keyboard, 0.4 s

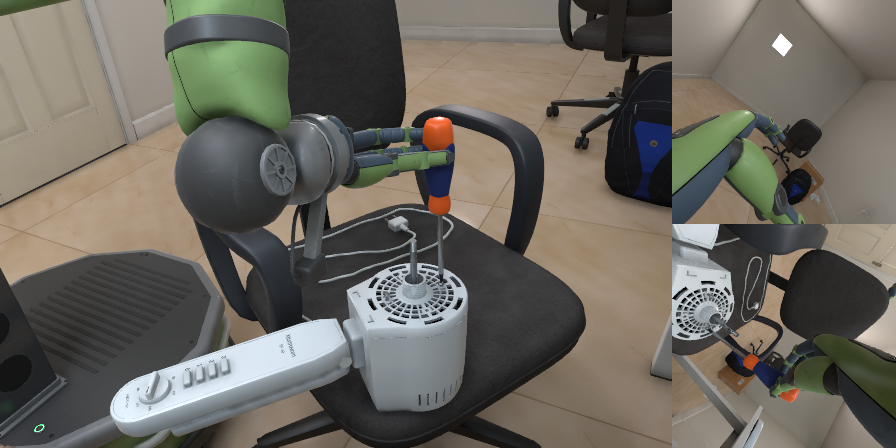R 84 222 494, 92 14 36, -39 24 89, 21, tips 25 49 145, 22 87 145, 5 82 147. L -295 -27 1281, 96 27 -11, -15 12 -98, 118, tips 15 27 141, 23 -110 144, 6 -110 144. Camera 987, -5 52 86, 100 10 0

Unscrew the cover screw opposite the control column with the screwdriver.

R> d3 r9 w2 e4 x15
